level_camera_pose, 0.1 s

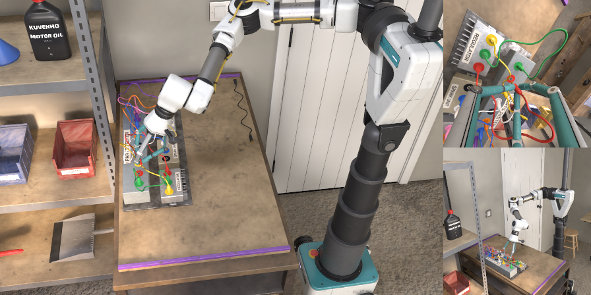R -242 1088 1058, -43 90 -6, -89 -43 -13, 9, tips 0 -12 198, 9 5 199, -9 5 199. Base. Camera 1229, 1 70 72, 100 -2 0
R440772514457590494411457487009t500500500i500500500m500500500 B500500500

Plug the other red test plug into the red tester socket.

R438775514457590493411456487000t500511496i479491491m520491491
